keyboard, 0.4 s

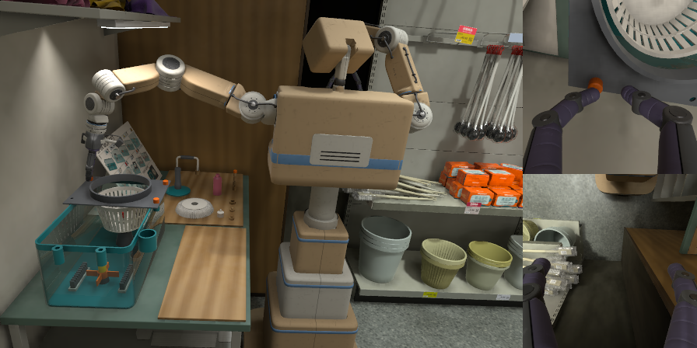R 374 237 1633, 0 100 0, -100 0 -5, 126, tips 0 -74 146, 0 74 147. L -526 488 1134, -20 98 -6, 29 0 -96, 23, tips 0 21 146, 0 -19 145. Base. Camera 711, 3 37 93, 100 -7 0

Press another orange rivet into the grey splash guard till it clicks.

R> w1 L> f3 w1 z2 index 0 -2 1
